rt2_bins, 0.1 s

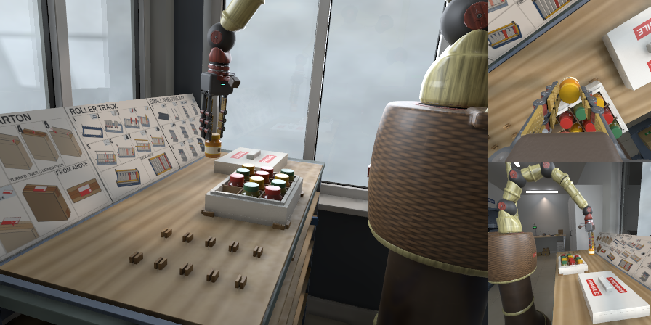R 672 45 203, 8 -4 -100, -35 -94 1, 40. Base. Camera 102 972 395, 43 -87 -26, -89 -46 6

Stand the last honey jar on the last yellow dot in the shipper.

0 114 141 128 129 127 119 193 128 128 128
